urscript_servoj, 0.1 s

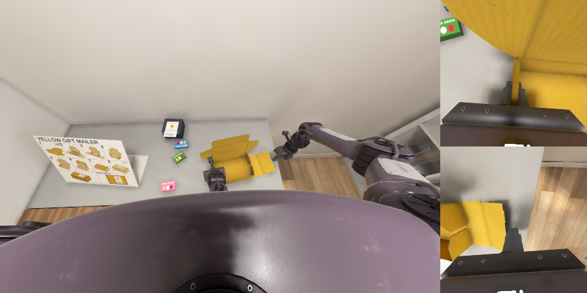R joints 43 46 -81 50 -54 9 79, 430 -357 33, -6 28 -96, 16 -94 -29, 0. L joints -10 -7 -40 70 42 -34 12, 393 14 21, 52 9 -85, 17 -99 0, 9. Torso joints 910. Base. Camera 114 -8 842, 46 -3 -88, -7 -100 0
servoj([0.7580, 0.7965, -1.4065, 0.8763, -0.9405, 0.1512, 1.3867]) # right
rq_move(255) # right
servoj([-0.1666, -0.1258, -0.6955, 1.2195, 0.7384, -0.5938, 0.2049]) # left
rq_move(234) # left
set_torso([0.910])
set_base([0.000, 0.000, 0.0000])

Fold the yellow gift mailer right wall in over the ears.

servoj([0.7792, 0.7387, -1.4782, 0.7455, -0.9180, 0.2858, 1.3523]) # right
rq_move(254) # right
servoj([-0.1543, -0.1330, -0.6931, 1.1676, 0.7249, -0.5469, 0.2353]) # left
rq_move(239) # left
set_base([0.000, 0.000, -0.0003])
